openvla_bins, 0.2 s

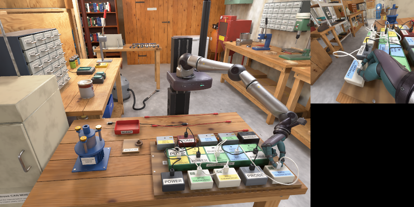R 530 261 797, 1 95 -32, -100 -2 -8, 3, tips 17 35 123, 15 61 125, 7 45 62, -10 43 56, -22 42 51. Base. Camera 670, -1 -89 -45

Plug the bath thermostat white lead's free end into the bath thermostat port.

128 128 128 128 128 128 0 126 112 138 124 145 139 128 128 128 128 128 128 128 128 128 128 128 128
